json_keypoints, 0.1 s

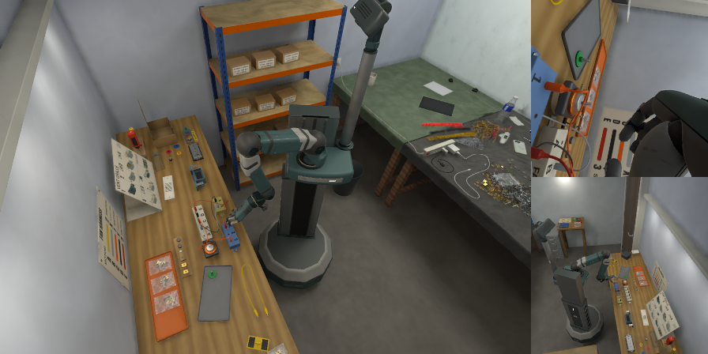R 281 -389 147, -9 -83 -54, 96 -22 18, 14, tips 17 26 106, 17 68 108, 7 44 74. Base. Camera 1029 -130 1311, -66 -6 -75, -9 100 0
{"arm": {"points": [291.6, -288.4, 212.0, 264.6, -384.9, 143.7, 297.6, -392.4, 149.9], "thumb": [17.1, 26.3, 106.3], "index": [17.4, 67.9, 108.0], "middle": [6.6, 43.6, 74.0]}, "base": [0.0, 0.0, 0.000]}

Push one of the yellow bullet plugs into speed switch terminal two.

{"arm": {"points": [292.6, -293.3, 222.5, 269.4, -380.7, 141.7, 300.9, -390.7, 150.8], "thumb": [17.1, 26.2, 106.3], "index": [17.4, 68.0, 107.9], "middle": [6.7, 43.6, 74.1]}}
